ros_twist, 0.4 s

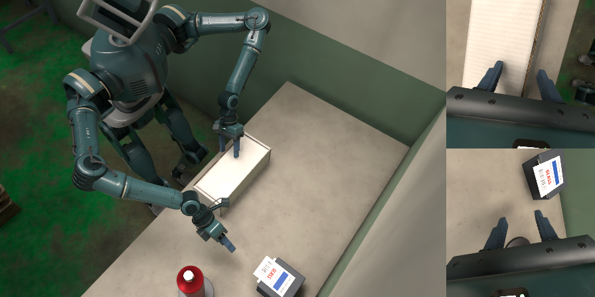R 673 -254 929, 64 4 -77, 77 -15 62, 50. L 447 42 907, 33 -39 -86, -93 0 -36, 63. Base. Camera 908 -522 2077, -35 40 -84, 78 63 -2

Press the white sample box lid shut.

right_twist: {linear: {x: 0.025, y: -0.003, z: -0.004}, angular: {x: -0.29, y: 0.01, z: 0.13}}
right_gripper: {position: 0.053}
left_twist: {linear: {x: 0.001, y: 0.010, z: 0.056}, angular: {x: 0.00, y: 0.03, z: 0.00}}
left_gripper: {position: 0.062}
cmd_vel: {linear: {x: -0.001, y: 0.000}, angular: {z: 0.001}}
